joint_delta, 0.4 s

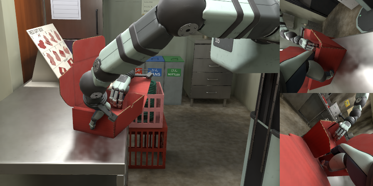R joints 85 62 66 117 21 8 -115, 441 -159 869, 18 3 -98, 41 90 11, 0, tips 12 35 103, 17 45 105, 3 43 104, -10 41 101. L joints 99 22 45 81 6 -31 -140, 527 36 880, 36 -21 -91, 51 86 0, 23, tips 13 -26 103, 18 -62 106, 4 -60 105, -10 -91 101. Torso joints 774. Base. Camera 499 828 1244, -13 -94 -31, -99 13 2

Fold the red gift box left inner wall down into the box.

R489493493485497494493500t505530483i498481490m501492496r501497499 L499499500496500497501477t503474488i499520494m500511497r500514501 B500500500
